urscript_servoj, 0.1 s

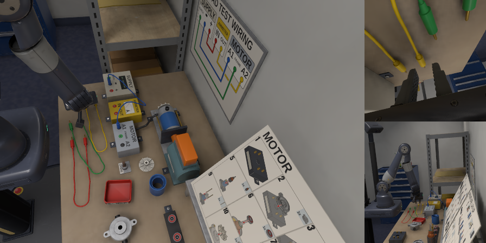R joints -9 40 125 75 41 23, 310 184 38, -7 63 -78, -99 -11 0, 26. Torso joints 541. Base. Camera 430 -483 765, 28 53 -80, 94 -31 12
servoj([-0.1598, 0.6986, 2.1835, 1.3098, 0.7118, 0.4065])
rq_move(195)
set_torso([0.541])
set_base([0.000, 0.000, 0.0000])

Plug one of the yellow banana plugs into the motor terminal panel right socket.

servoj([-0.1589, 0.7141, 2.1806, 1.3313, 0.7188, 0.3997])
set_base([0.000, 0.000, 0.0004])
